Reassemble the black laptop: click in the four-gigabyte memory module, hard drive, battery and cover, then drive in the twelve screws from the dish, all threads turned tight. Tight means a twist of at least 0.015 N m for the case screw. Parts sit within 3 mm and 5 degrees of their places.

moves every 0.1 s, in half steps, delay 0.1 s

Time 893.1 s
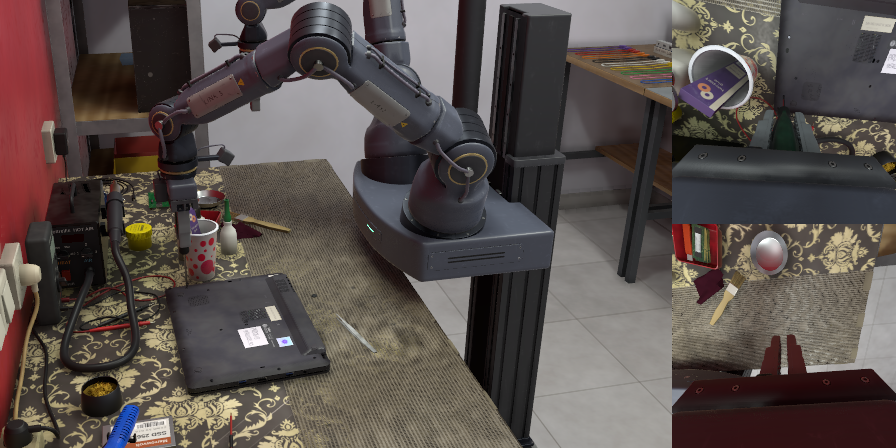C524 R452637704500600500477500597007e520538704 L429662576500600500535500406026e493565552

L500496502500392502500
L500498500500388500500
L502498500500392500500
L500498500500390500500
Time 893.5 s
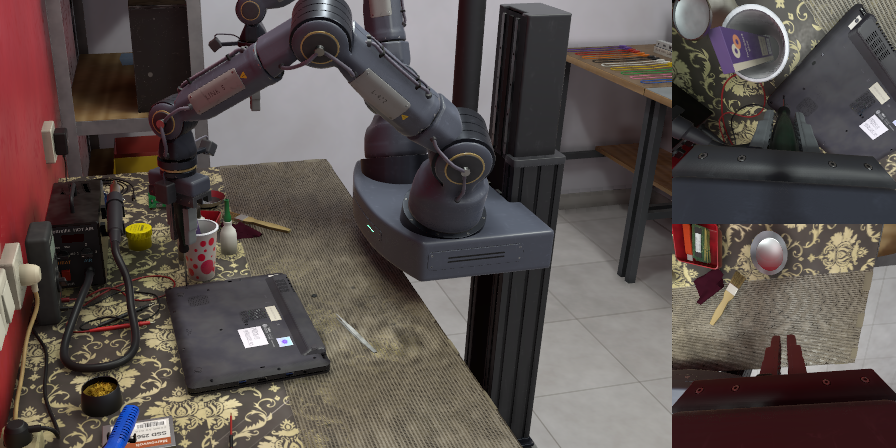C524 R452636704500600500477500597007e520538704 L429662577500600500587500451026e493562557

L500498500500388500500
L500500500500388500500
L502498500498392500500
L502498498498390500500
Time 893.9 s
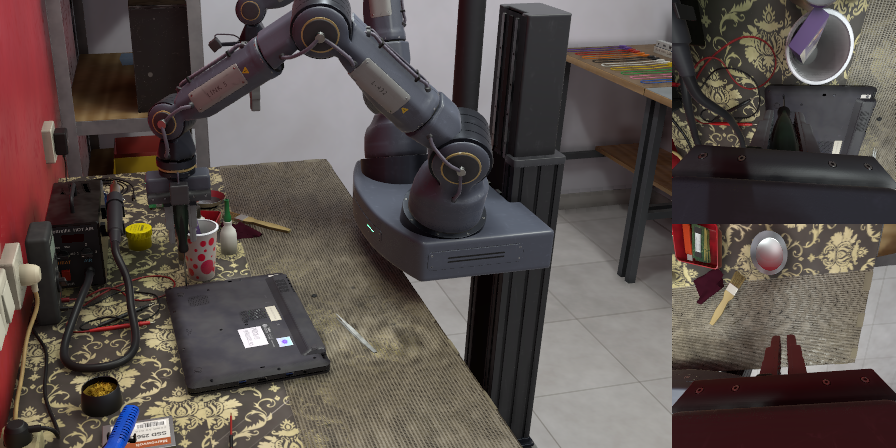C524 R452636704500600500477500597007e520538704 L429662577500600500592500540026e493560566

L502498498500388500500
L500498498500388502500e499496541
L502498498500388502500
L502498500500390500500
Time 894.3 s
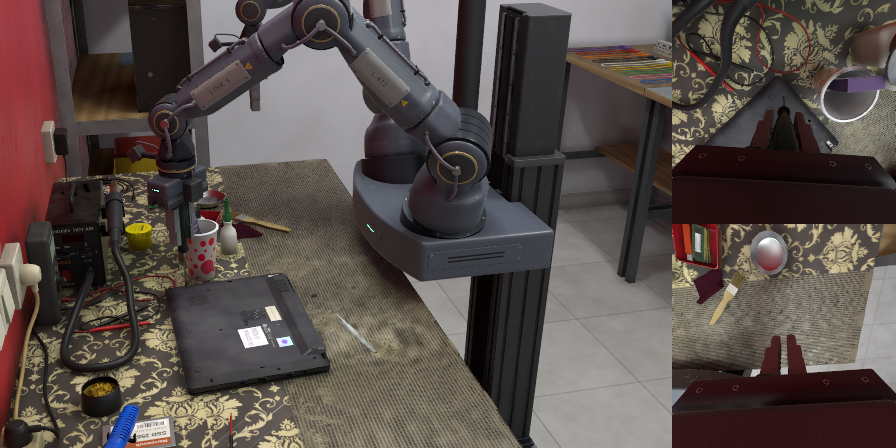C524 R452637704500600500477500597007e520538704 L428662576500600500532500595026e493558574

L502500498500388500500
L502500498500390500500
L504498497500390500500
L504498499500390500500
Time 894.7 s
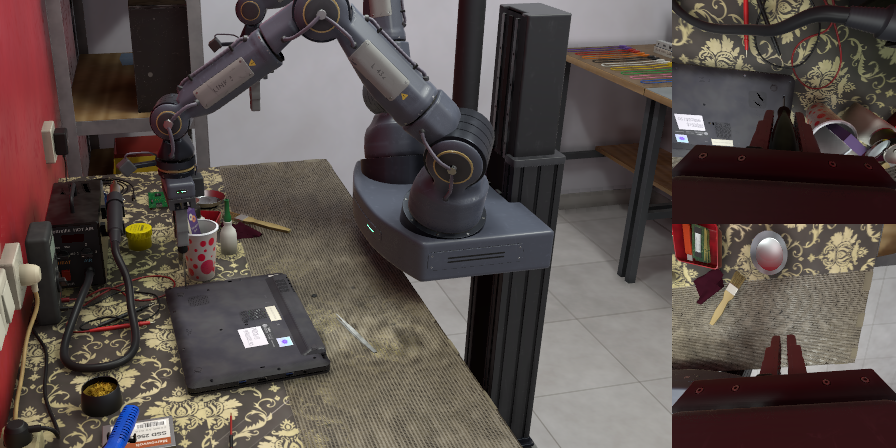C524 R452636704500600500477500597007e520538704 L429662576500600500460500592026e493558580

L504498499500388502500
L504498497500390502500
L504498497500390500500e495512545
L504498499500390500500
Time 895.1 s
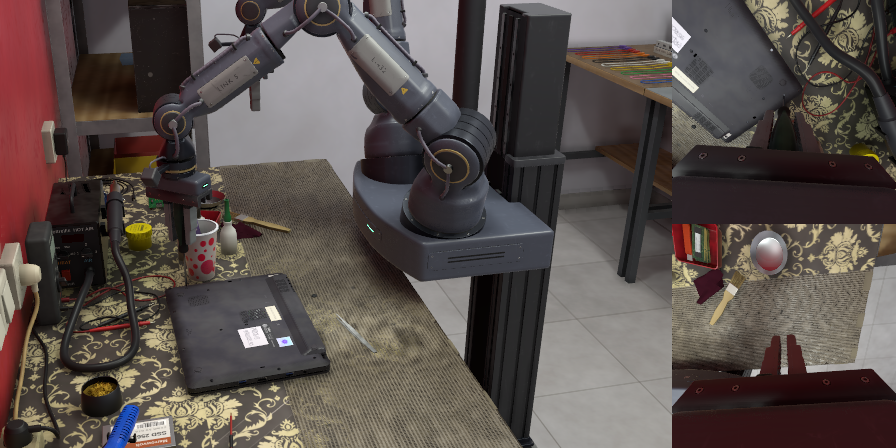C524 R452637704500600500477500597007e520538704 L429662576500600500405500532026e493559588

L502500502500388500500
L504500499500388500500
L504498497500388500500
L504498499500388500500
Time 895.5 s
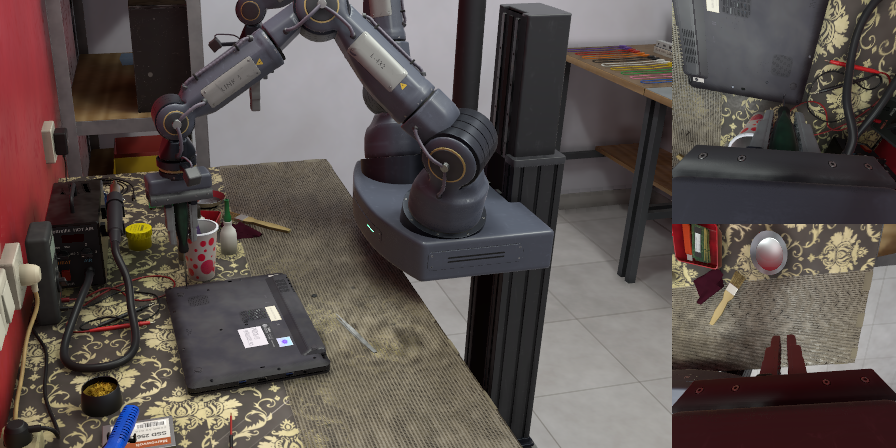C524 R452637704500600500477500597007e520538704 L429662576500600500418500443026e492563599

L502498500500392500500
L502500500498398500500
L502504500498436500500
L504506499500476502500
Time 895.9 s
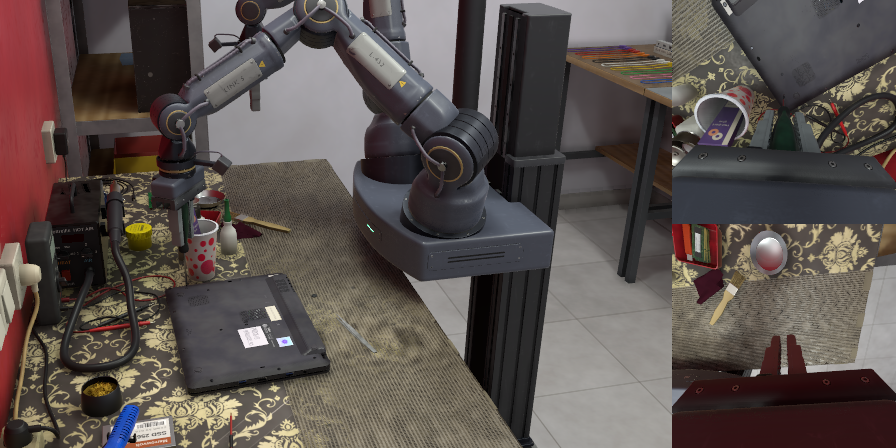C524 R452637704500600500477500597007e520538704 L429662576500600500480500402026e492567606

L504506497
L502504500500508500500
L502504500500546498500e496500490
L502504498500588498500
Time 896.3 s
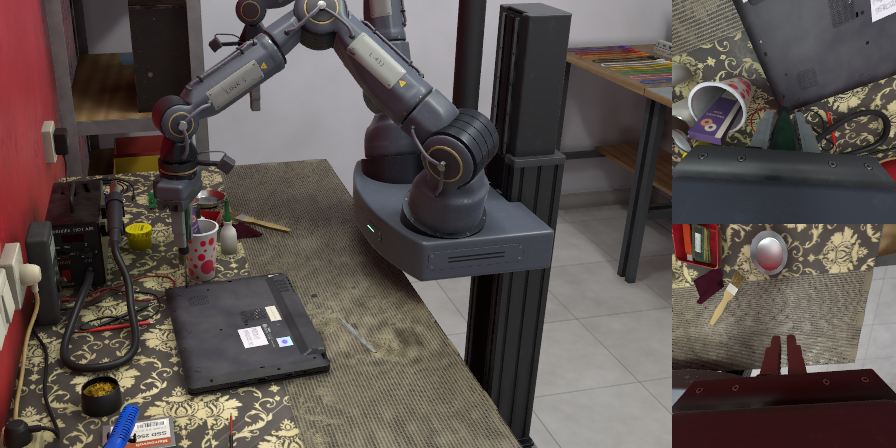C524 R452637704500600500477500597007e520538704 L429663576500600499479499402026e492566605

L502504498502610500500
L502504498502612500500
L502504498502612500500
L502504498502614500500
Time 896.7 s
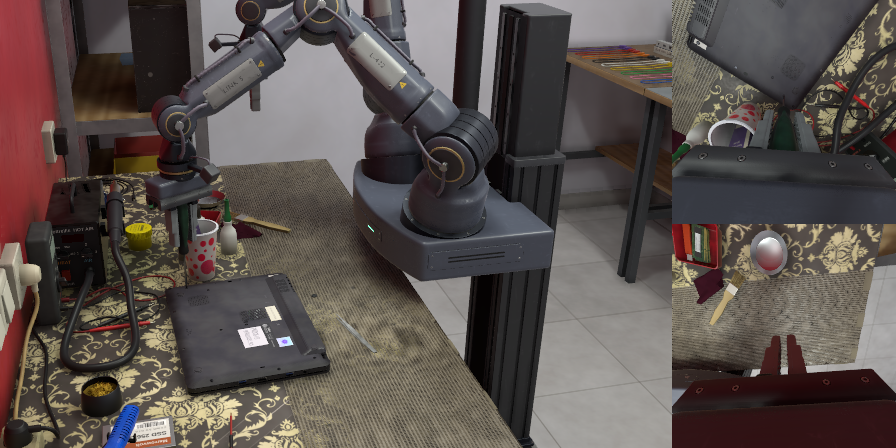C524 R452637704500600500477500597007e520538704 L429663576500600499422500437026e492563599

L502506498502614500500
L502506500500616500500
L502506500500616500500e498494464
L502506500502614500500
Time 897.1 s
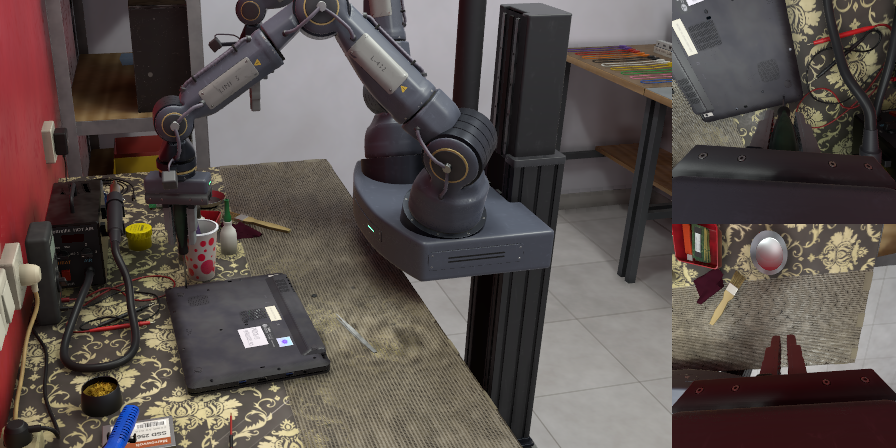C524 R452637704500600500477500597007e520538704 L429663576500600499403500525026e492560589

L502506500502614500500
L502506500500614500500
L502506500500614500500
L502506500502616500500
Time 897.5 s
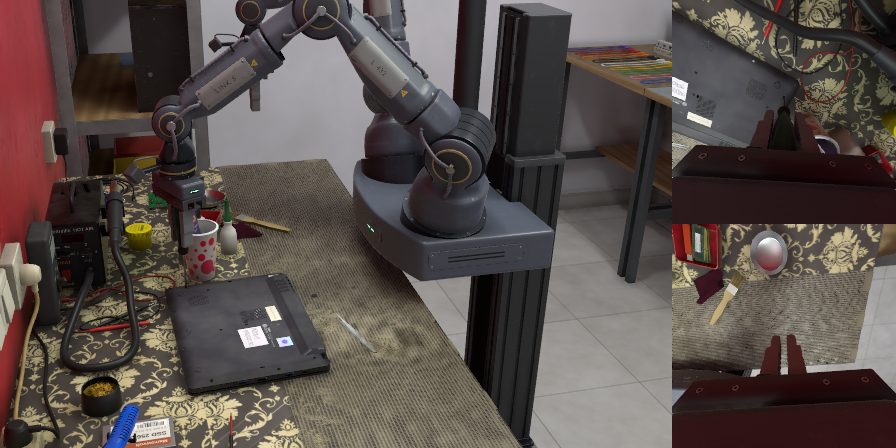C524 R452637704500600500477500597007e520538704 L429663576500600499454501589026e492559580

L502506500502612500500
L502506502500616500500
L502506502500614500500
L504506499502614500500
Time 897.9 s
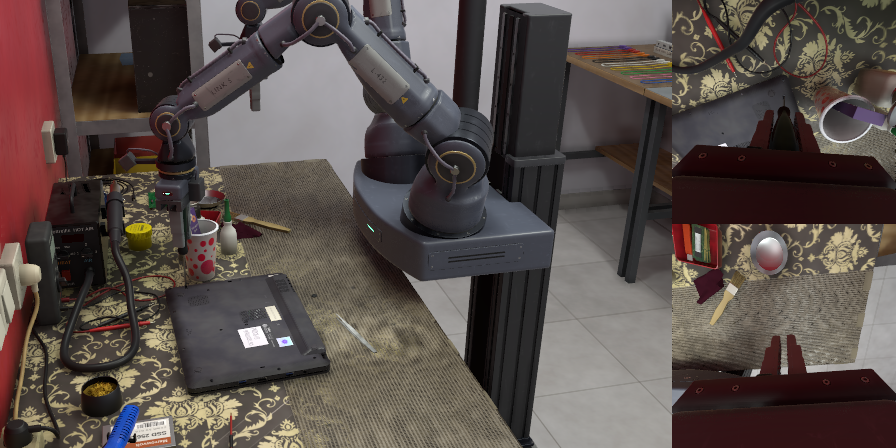C524 R452637704500600500477500597007e520538704 L429663577500600499535501594026e492559571

L504506499502614500500
L504506499500616500500e497510468
L504506499500616500500
L504506499502614500500
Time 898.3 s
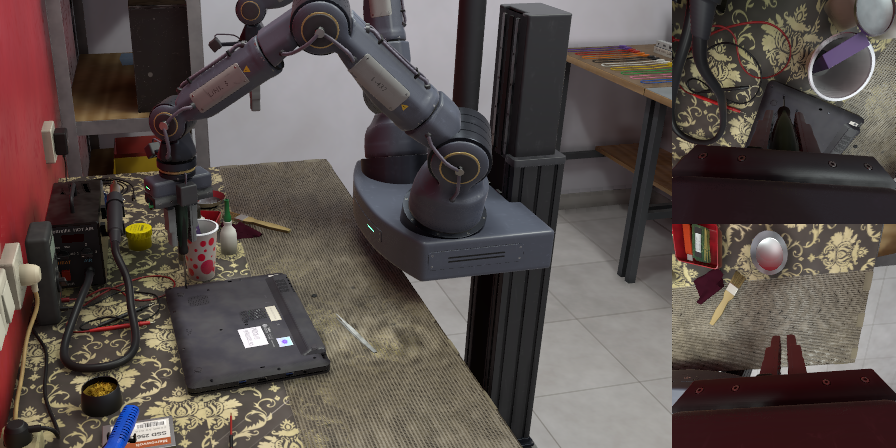C524 R452637704500600500477500597007e520538704 L429663577500600499588500547026e493560566

L504506499502614500500
L504506499500616500500
L504506499500616500500
L504506497502612500500
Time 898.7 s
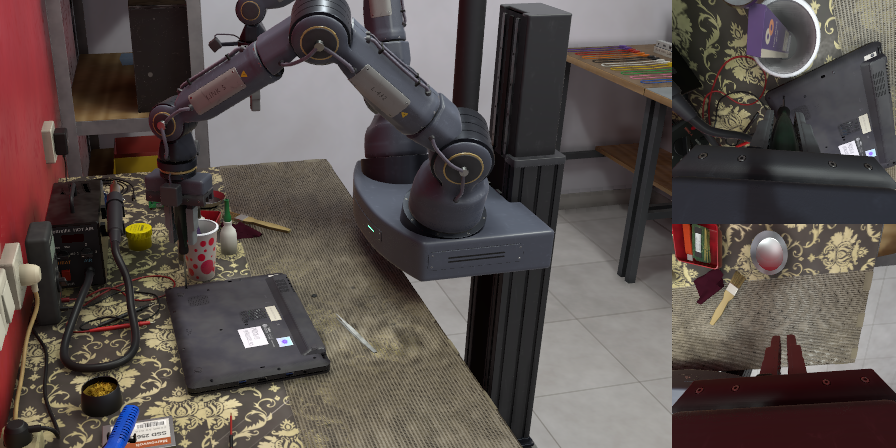C524 R452636704500600500477500597007e520538704 L429663577500600499590500457026e493563557

L504506497502616500500
L504506497502608500500
L502506498500568500500
L502506500500526500500
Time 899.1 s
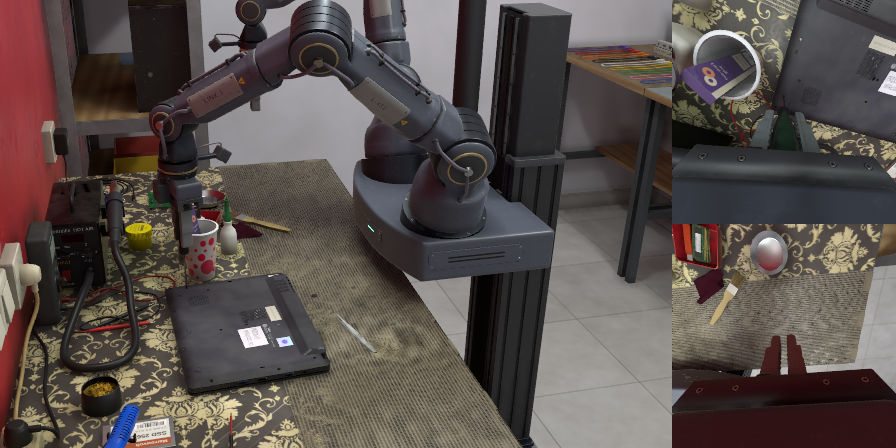C524 R452636704500600500477500597007e520538704 L429663576500600500535500406026e493566551

hold
hold
L502498500
L502494500502494500500
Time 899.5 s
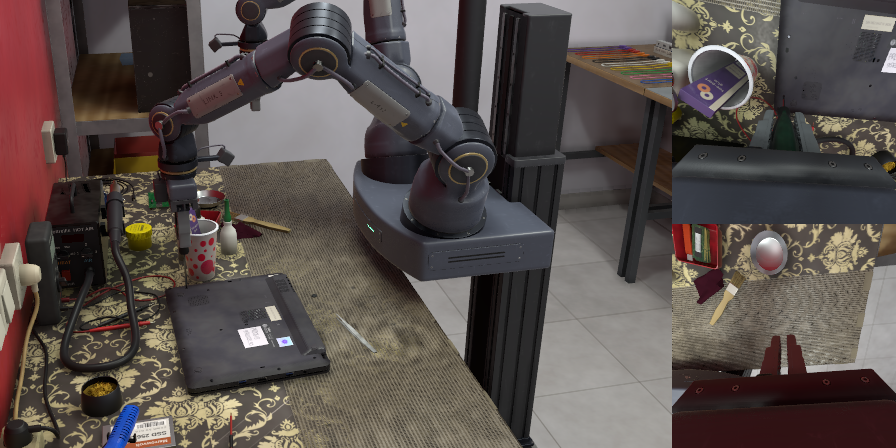C524 R452637704500600500477500597007e520538704 L429663576500600499530500405026e493566551

L502492500500454500500
L502494500500412500500
L500496500500394500500
L500498500500390500500
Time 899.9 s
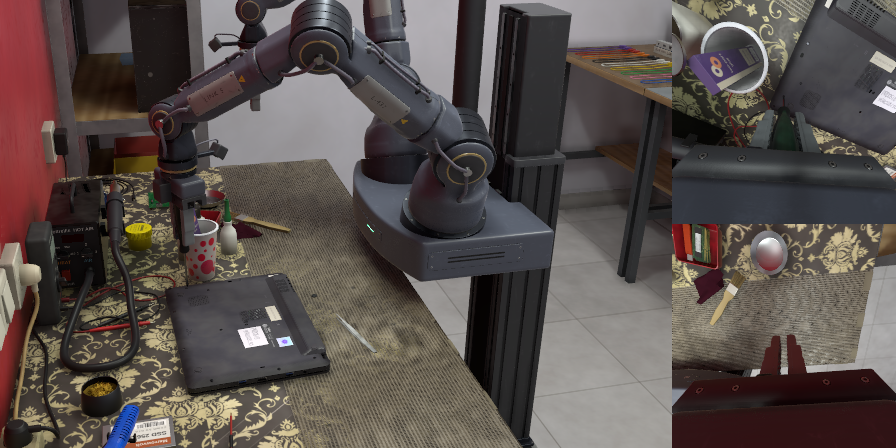C524 R452636704500600500477500597007e520538704 L429662577500600500575500434026e493563554

L500498500498390500500e500484538
L502498500498388500500
L500498500500390502500
L500498498500390502500
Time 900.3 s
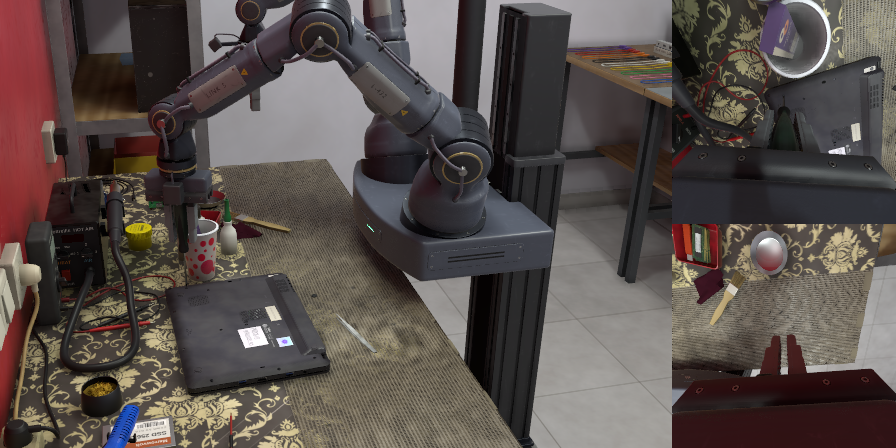C524 R452636704500600500477500597007e520538704 L429662577500600500599500510026e493560562

L502498498500388500500
L502498500500388500500
L500498500500390500500
L502498500500390500500
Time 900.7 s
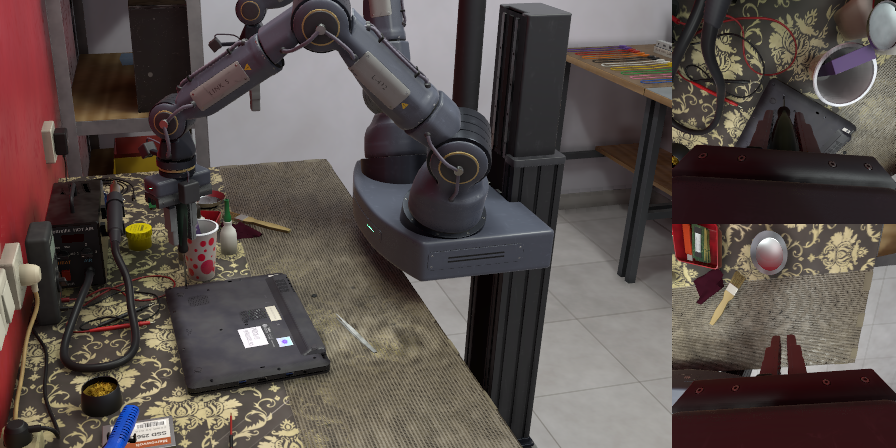C524 R452637704500600500477500597007e520538704 L429662577500600500568500574026e493559567

L502500498500388500500
L502500498500390500500
L502498498500388500500e497500545
L502498498500388502500
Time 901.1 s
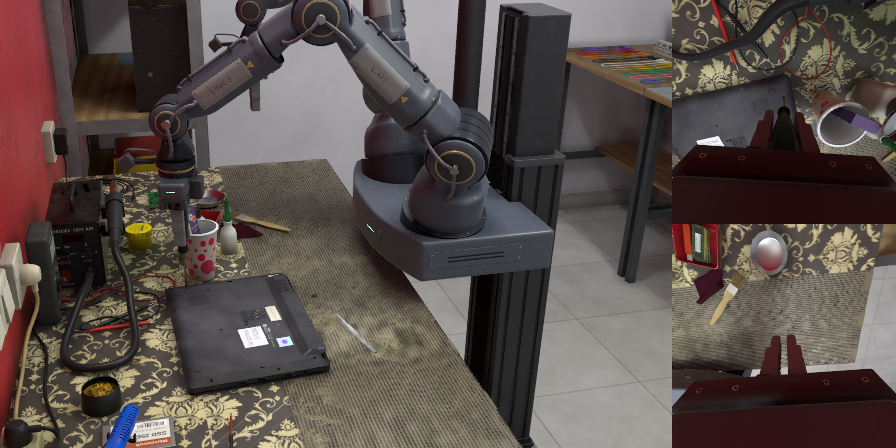C524 R452636704500600500477500597007e520538704 L429662576500600500480500598026e493558578

L502498498500390502500
L504500497500390500500
L504498497500390500500
L504498499500392500500
